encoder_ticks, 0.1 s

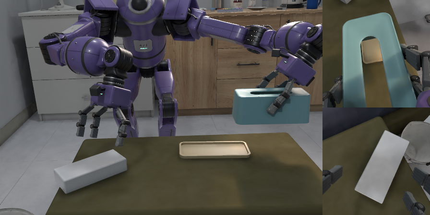R joints 119 48 -66 76 -126 89 93, 846 -93 104, 36 -22 -91, -62 -78 -5, 128. L joints 90 75 -17 50 101 -106 85, 726 422 162, -2 -59 -81, -100 3 0, 99. Torso joints 65. Camera 1707 94 512, -94 -1 -34, 0 100 -4
3398,2590,1294,2915,615,3062,3110,128,3073,2904,1850,2612,3197,846,3019,99,65

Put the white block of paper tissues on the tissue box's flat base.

3395,2555,1306,2837,594,3095,3150,128,3073,2903,1849,2610,3196,846,3018,82,66
